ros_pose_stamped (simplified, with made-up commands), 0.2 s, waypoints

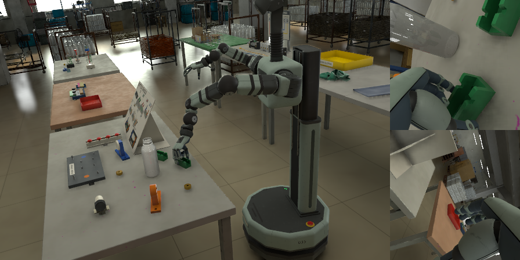R 444 -518 231, 36 -30 -88, 93 5 36, 81, tips 13 -10 103, 18 89 104, 3 90 105, -11 90 102. L 604 231 24, -13 20 -97, -84 -55 0, 30, tips 12 -10 104, 13 -69 105, 5 -37 62, -8 -34 56. Base. Camera 658 1662 794, -8 -91 -40, -99 13 -10
right_pose: {position: {x: 0.4443, y: -0.5182, z: 0.2312}, orientation: {x: 0.688, y: 0.684, z: 0.024, w: 0.240}}
right_gripper: {position: 0.0806}
right_thumb: {thumb_x: 0.0125, thumb_y: -0.0104, thumb_z: 0.1033}
right_index: {index_x: 0.0177, index_y: 0.0890, index_z: 0.1043}
right_middle: {middle_x: 0.0033, middle_y: 0.0896, middle_z: 0.1053}
right_ring: {ring_x: -0.0105, ring_y: 0.0899, ring_z: 0.1022}
left_pose: {position: {x: 0.6042, y: 0.2312, z: 0.0243}, orientation: {x: -0.873, y: 0.472, z: 0.105, w: 0.057}}
left_gripper: {position: 0.0304}
left_thumb: {thumb_x: 0.0122, thumb_y: -0.0098, thumb_z: 0.1043}
left_index: {index_x: 0.0126, index_y: -0.0691, index_z: 0.1049}
left_middle: {middle_x: 0.0054, middle_y: -0.0366, middle_z: 0.0623}
left_ring: {ring_x: -0.0084, ring_y: -0.0339, ring_z: 0.0560}
base: {forward: 0.0000, left: 0.0000, turn_left: 0.000}

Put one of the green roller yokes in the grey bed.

right_pose: {position: {x: 0.4442, y: -0.5182, z: 0.2312}, orientation: {x: 0.688, y: 0.684, z: 0.024, w: 0.240}}
left_pose: {position: {x: 0.6045, y: 0.2312, z: 0.0228}, orientation: {x: -0.874, y: 0.472, z: 0.105, w: 0.057}}
left_thumb: {thumb_x: 0.0123, thumb_y: -0.0095, thumb_z: 0.1043}
left_index: {index_x: 0.0127, index_y: -0.0693, index_z: 0.1049}
left_middle: {middle_x: 0.0054, middle_y: -0.0366, middle_z: 0.0624}
left_ring: {ring_x: -0.0084, ring_y: -0.0339, ring_z: 0.0561}
